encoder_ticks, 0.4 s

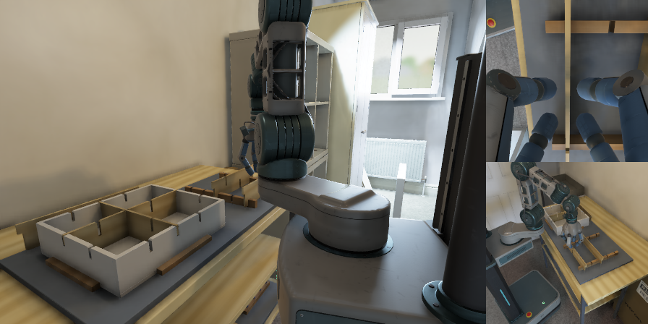R joints 37 32 -5 132 -1 54 -6, 290 -341 964, 0 1 -100, 48 -88 -1, 37, tips 0 -28 157, 28 0 158, 0 28 158, -27 0 158. Torso joints 592. Base. Camera 128 502 1189, 24 -94 -23, -97 -25 -1
2467,2408,1986,3552,2042,2658,1975,37,0,-28,157,28,0,158,0,28,158,-27,0,158,592,0,0,2048

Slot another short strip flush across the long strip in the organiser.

2466,2407,1990,3557,2045,2646,1974,34,0,-25,157,25,0,158,0,25,158,-24,0,158,592,0,0,2048
